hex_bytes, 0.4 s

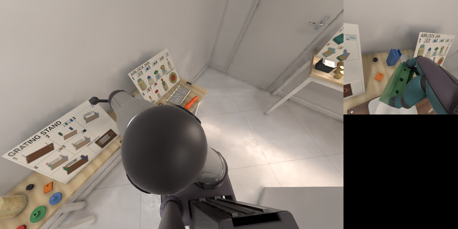R -264 533 376, -21 98 -3, -15 0 99, 82, tips 15 2 124, 21 103 125, 4 96 126, -12 95 122, -28 96 107. Base. Camera 777, 0 84 54, 100 0 0

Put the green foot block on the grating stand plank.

89C54171C8AC80948D4CC800800800800800800800800800800800800800800800800800800
